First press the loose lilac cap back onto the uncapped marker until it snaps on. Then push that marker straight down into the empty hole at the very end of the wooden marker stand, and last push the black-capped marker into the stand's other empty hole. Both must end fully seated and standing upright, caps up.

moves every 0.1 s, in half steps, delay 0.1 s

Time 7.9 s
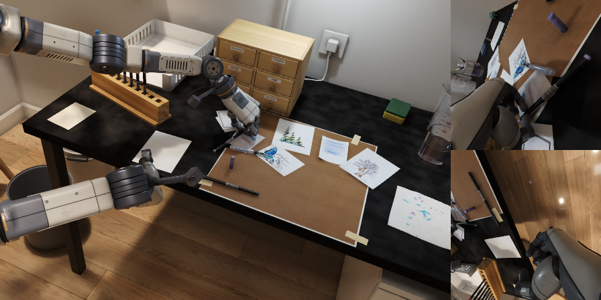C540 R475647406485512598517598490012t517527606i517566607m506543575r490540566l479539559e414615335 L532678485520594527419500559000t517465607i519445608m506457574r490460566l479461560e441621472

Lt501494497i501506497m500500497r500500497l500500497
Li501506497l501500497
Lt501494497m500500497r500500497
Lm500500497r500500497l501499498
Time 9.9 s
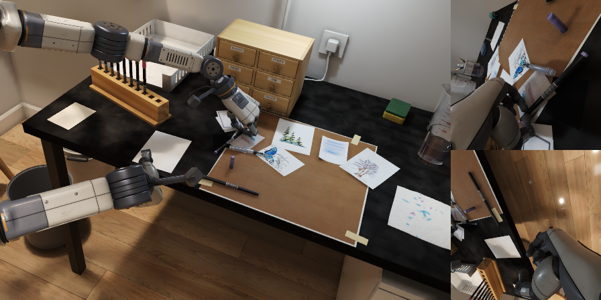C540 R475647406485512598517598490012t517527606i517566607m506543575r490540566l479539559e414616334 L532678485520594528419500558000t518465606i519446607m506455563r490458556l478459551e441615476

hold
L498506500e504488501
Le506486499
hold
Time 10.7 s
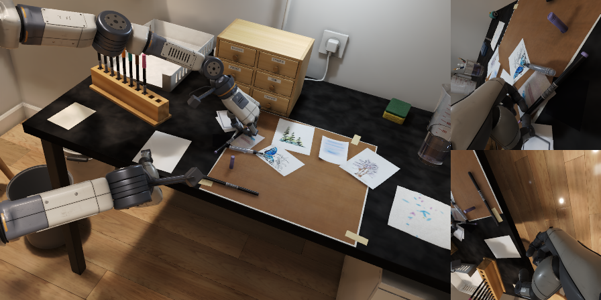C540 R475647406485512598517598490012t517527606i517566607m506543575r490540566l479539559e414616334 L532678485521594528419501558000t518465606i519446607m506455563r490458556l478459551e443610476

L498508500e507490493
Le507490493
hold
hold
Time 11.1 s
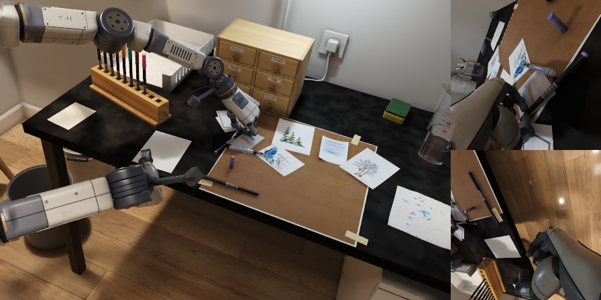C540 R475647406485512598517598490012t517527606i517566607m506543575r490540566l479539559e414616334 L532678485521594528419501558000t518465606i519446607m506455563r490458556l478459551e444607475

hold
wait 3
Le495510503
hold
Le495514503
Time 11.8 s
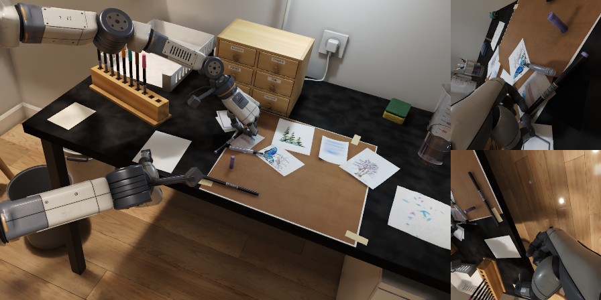C540 R475647406485512598517598490012t517527606i517566607m506543575r490540566l479539559e414616334 L532678485521594527419501558000t518465606i519446607m506455563r490458556l478459551e444608475

L498506500
Le494514501
hold
Le496516501
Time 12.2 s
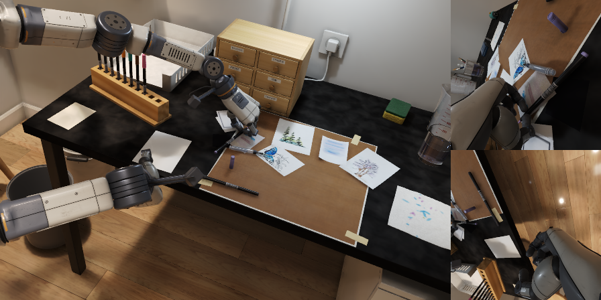C540 R475647406485512598517598490012t517527606i517566607m506543575r490540566l479539559e414616334 L532678485521594527419501558000t518465606i519446607m506455563r490458556l478459551e443610476

hold
Le496516499
hold
Le496516497
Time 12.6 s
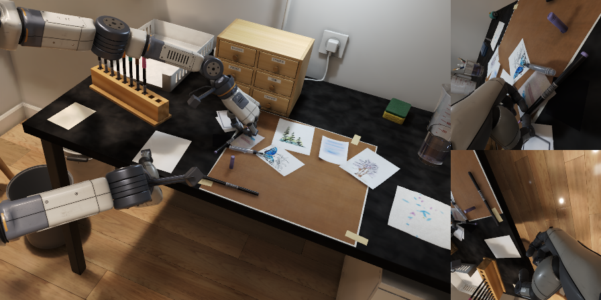C540 R475647406485512598517598490012t517527606i517566607m506543575r490540566l479539559e414616334 L532678485521594527419501558000t518465606i519446607m506455563r490458556l478459551e442612476

hold
Le497518495
hold
L500504502e497514493
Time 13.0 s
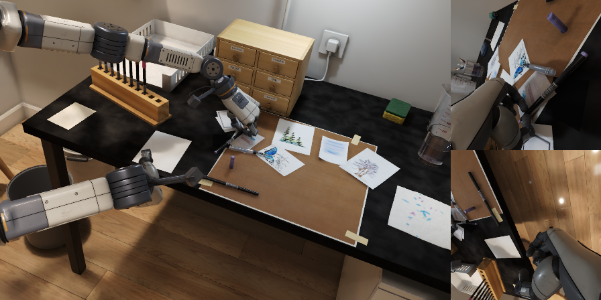C540 R475647406485512598517598490012t517527606i517566607m506543575r490540566l479539559e414616334 L532678485520594527419501558000t518465606i519446607m506455563r490458556l478459551e441615475

Le497516491
Le497516491
hold
Le498514490
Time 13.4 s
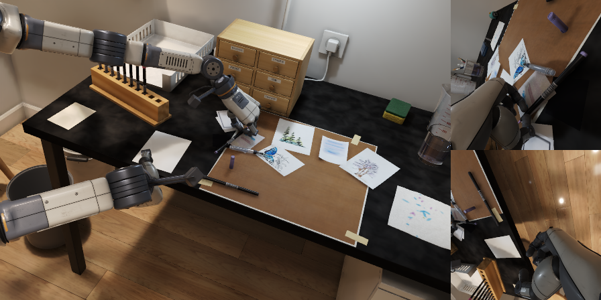C540 R475647406485512598517598490012t517527606i517566607m506543575r490540566l479539559e414616334 L532678485520594527419501558000t518465606i519446607m506455563r490458556l478459551e441618474

hold
L498502502e498514490
L500496502
L500488502
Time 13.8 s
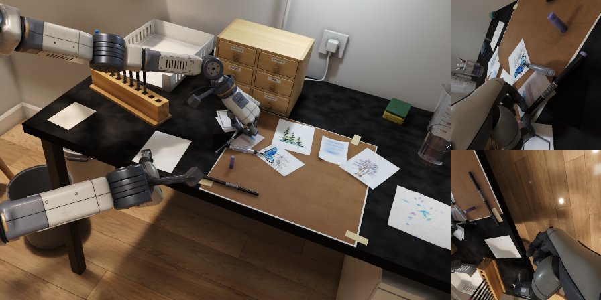C540 R475647406485512598517598490012t517527606i517566607m506543575r490540566l479539559e414616334 L531678485520594527419500559000t518465606i519446607m506455563r490458556l478459551e441621472

L500478500
L500474500
L500464500
L500454498
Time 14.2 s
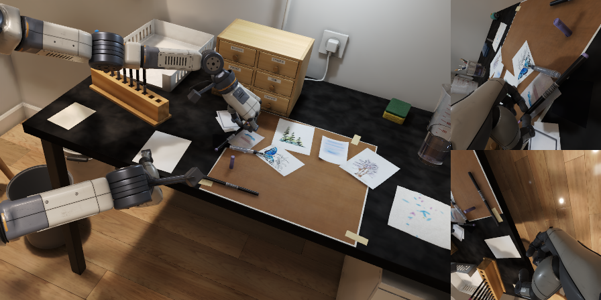C540 R475647406485512598517598490012t517527606i517566607m506543575r490540566l479539559e414616334 L531673485520594528419500559000t518465606i519446607m506455563r490458556l478459551e439621474

L488458484495506495500
L473464466487514490500
L459464449484520485500
L454460440480522483500
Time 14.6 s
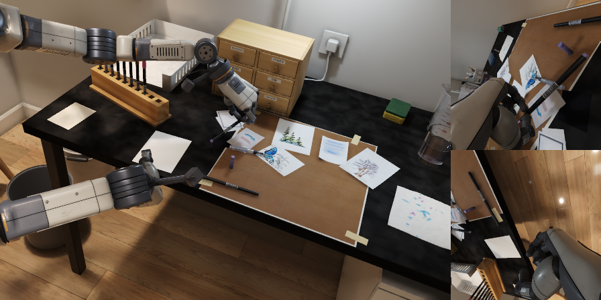C540 R475647406485512598517598490012t517527606i517566607m506543575r490540566l479539559e414616334 L528664480527594521423508564000t518465606i519446607m506455563r490458556l478459551e434621481

L453458438478524483500
L455458439478524483500
L456462441480524485500
L454466440480524485500
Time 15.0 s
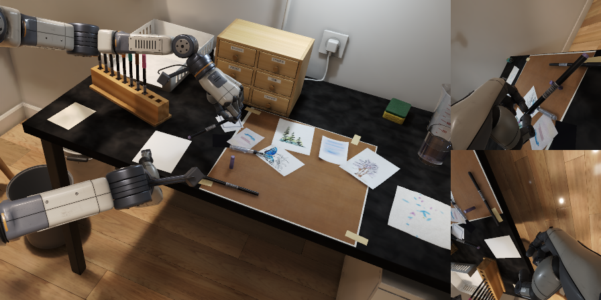C540 R475647406485512598517598490012t517527606i517566607m506543575r490540566l479539559e414616334 L518655465541591501438527574000t518465606i519446607m506455563r490458556l478459551e421623491

L454472440478524483500
L454476440478524483500
L456480441480524483500
L458484441480524483500
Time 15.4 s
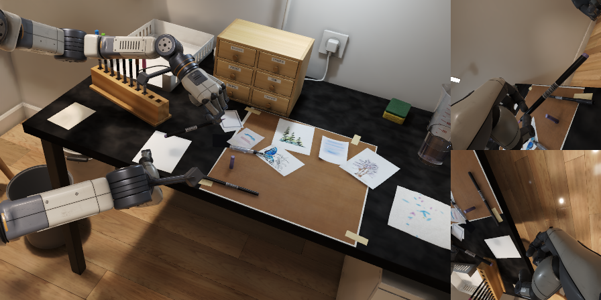C540 R475647406485512598517598490012t517527606i517566607m506543575r490540566l479539559e414616334 L508649451551584480457545578000t518465606i519446607m506455563r490458556l478459551e412629493

L458488441480524483500
L457492439480524483500
L457494439480524483500
L457496439480524485500
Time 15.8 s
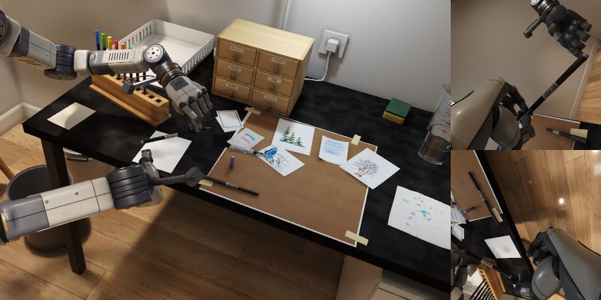C540 R475647406485512598517598490012t517527606i517566607m506543575r490540566l479539559e414616334 L499646437556572459478561576000t518465606i519446607m506455563r490458556l478459551e406638487

L457498435480524485500
L458500431482522485500
L462504432489514490500
L471506437
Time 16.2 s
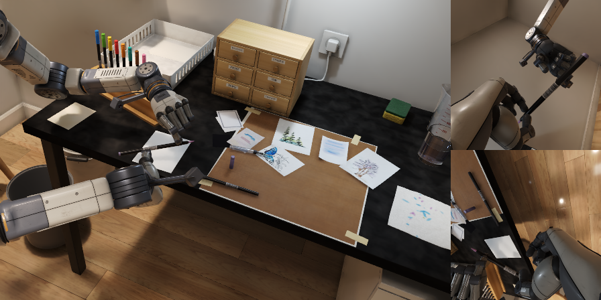C540 R475647406485512598517598490012t517527606i517566607m506543575r490540566l479539559e414616334 L490645422555559441498572569000t518465606i519446607m506455563r490458556l478459551e402647479

L484504461
L494502485
hold
hold
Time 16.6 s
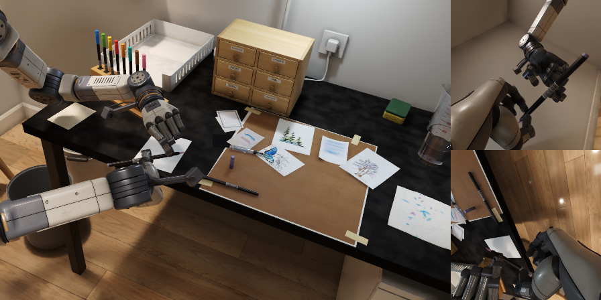C540 R475647406485512598517598490012t517527606i517566607m506543575r490540566l479539559e414616334 L487646414555558440499572569000t518465606i519446607m506455563r490458556l478459551e400650476

R493504509
R487506518
R484508524500500502500
R486508528
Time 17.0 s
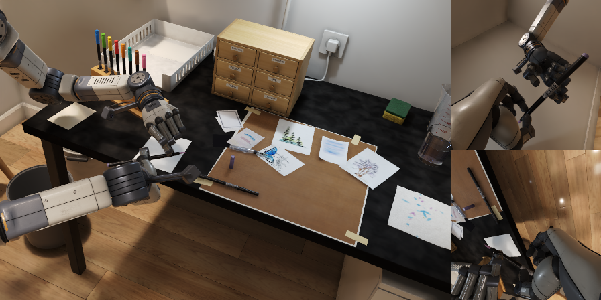C540 R473648409485512598517598490012t517527606i517566607m506543575r490540566l479539559e414616334 L487646414555558440499572569000t518465606i519446607m506455563r490458556l478459551e400650476

R490506529
R492504525
R496502516
hold
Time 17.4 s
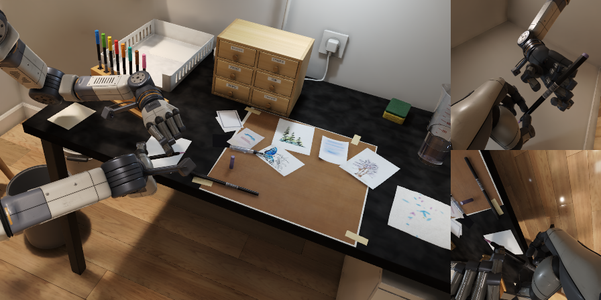C540 R471649414485512598516598490012t517527606i517566607m506543575r490540566l479539559e414618336 L487646415555558440499572569000t518465606i519446607m506455563r490458556l478459551e400650476

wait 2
Rt501505500i501495500
hold
Ri500495500
Rt500502500i500495500
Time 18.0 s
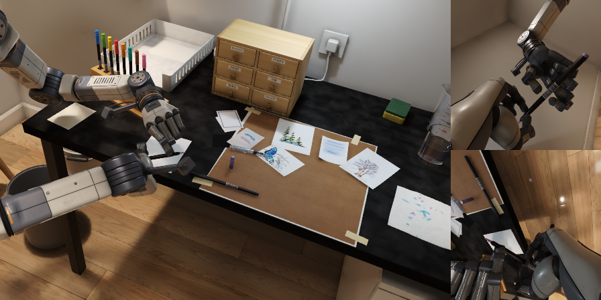C540 R471649414485512598516598490006t518531606i518562608m506543575r490540566l479539559e414618336 L487646415555558440499572569000t518465606i519446607m506455563r490458556l478459551e400650476

Ri500495500
Rt500502500i501495500
Rt500503500i501495500
Rt500504500i501495500
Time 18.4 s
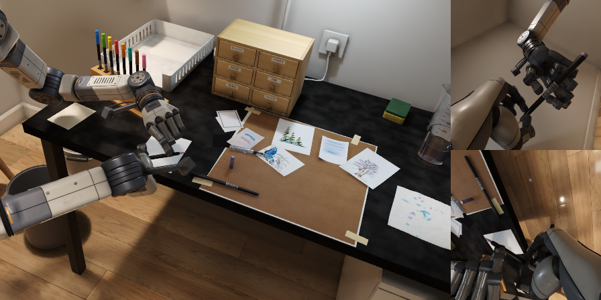C540 R471649414485512598516598490001t518534607i519556608m506543575r490540566l479539559e414618336 L487646415555558440499572569000t518465606i519446607m506455563r490458556l478459551e400650476

Ri500495500
Rt500500499i500499499m500500499r500500499
Rt500502497i500497497m500500498r500500498l500500499
Rt501504497i501496497m500500497r500500497l500500497
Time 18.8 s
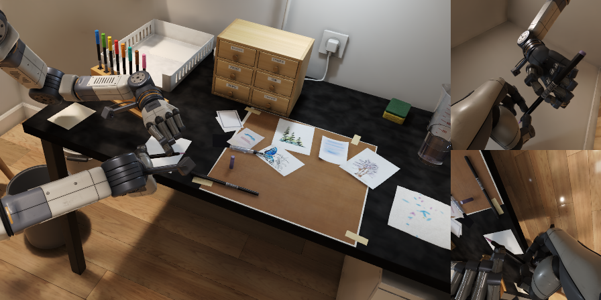C540 R471649414485512598516598490000t517535607i519554608m506543574r490540566l479539559e414618336 L487646415555558440499572569000t518465606i519446607m506455563r490458556l478459551e400650476

Rm500500497r500500497
Rt501505498i501495498m500500497r500500497l501501497
Rt500505498m500500497r500500497
Rm500500497r500500497l501501498
Rm500500497r500500497l500500498
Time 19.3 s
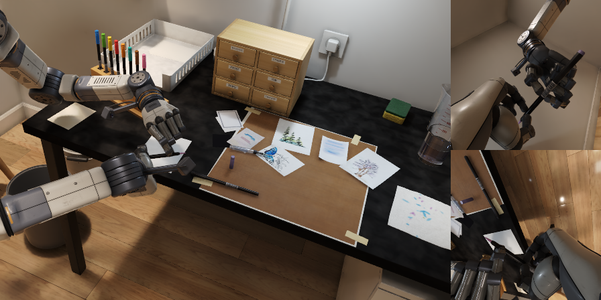C540 R471649414485512598516598490000t518535606i519553608m507544570r490540562l479540555e414618336 L487646415555558440499572569000t518465606i519446608m506455563r490458556l478459551e400650476

Lt500497499i500503499
Rm500500497r500501497l500500498 Lt501500500i500501500
Lt500502500i500498500
Rm500500497l500501498 Lt500505500i499495499
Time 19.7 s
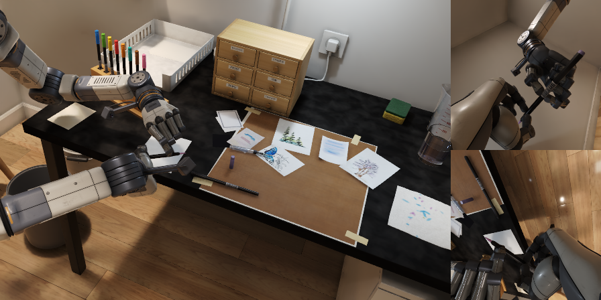C540 R471649414485512598516598490000t518535606i519553608m507544566r491540559l479540553e414618336 L487646415555558440499572569000t518465606i519446608m506455563r490458556l478459551e400650476

Rm500501498r499501499 Lt500509500i499489500m500501503r500501502l500501502
Lt500506501i499491500m500501506r500503503l500501504
Lt499501500m500502507r500501506l500501503
Ri501495497m500501499r500501499l500501500 Lm500500506r500500504l501501505
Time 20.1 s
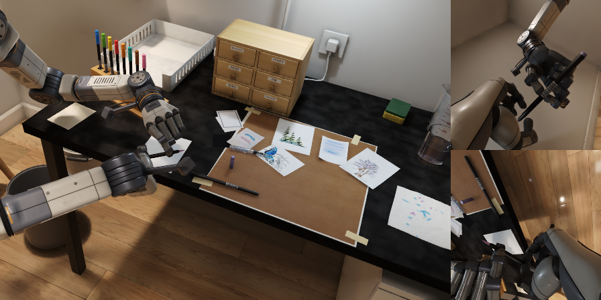C540 R471649414485512598516598490000t517535606i519553608m507545563r490542557l479541551e414618336 L487646415555558440499572569012t518473607i518436608m506456566r490459558l478460553e400650476

L495492507m500500505r500501503e496494512
L483482520r500500502l501501504e487490522
L483474530501496504500r500500502l500500502e482484528
L495472536502488512500m500500501r500500502
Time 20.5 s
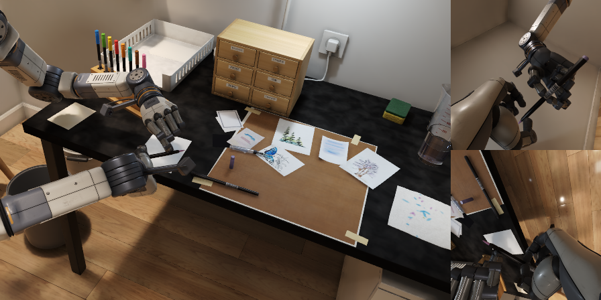C540 R471649414485512598516598490000t517535606i519553608m507545563r490542556l478542551e414618336 L485644417555558440499572569011t517471606i518435608m506457573r490461563l479461558e399649478

L504474537504482517500r500500502
L511478534505480519500
L514480530506480517500
L513482524504482515500
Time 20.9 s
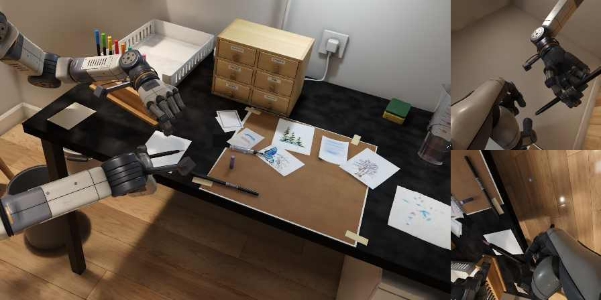C540 R471649414485512598516598490000t517535606i519553608m507545562r490542556l478542551e414618336 L485639425554566448483569570010t517471606i518435608m506457574r490460566l479461559e397643486

L509488518502488510500
hold
hold
L500500500
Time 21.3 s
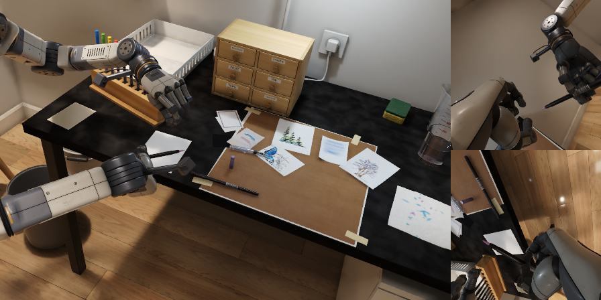C540 R471649414485512598516598490000t517535606i519553608m507545562r490542556l478542551e414618336 L487636429554571454471566569010t517471606i518435608m506457574r490460566l479461559e397638490

hold
Lt500501501i500499502m500500501
Lt501507509i499491511m499499512
Lt501521517i500476517m498489532
Lt500531516i503467513m499460546
Lt498532507i506473505m501441536
